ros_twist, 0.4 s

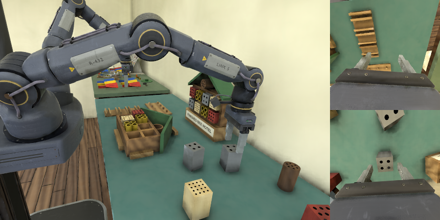R 657 -332 884, 0 0 -100, 24 97 0, 72. L 425 393 938, 0 0 -100, 18 98 0, 80. Base. Camera 223 -758 1201, 36 87 -35, 93 -36 4

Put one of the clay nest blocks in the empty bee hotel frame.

right_twist: {linear: {x: 0.000, y: -0.001, z: -0.025}, angular: {x: 0.00, y: 0.00, z: 0.00}}
right_gripper: {position: 0.072}
left_twist: {linear: {x: 0.000, y: 0.000, z: 0.000}, angular: {x: 0.00, y: 0.00, z: 0.00}}
left_gripper: {position: 0.080}
cmd_vel: {linear: {x: 0.000, y: 0.000}, angular: {z: 0.000}}
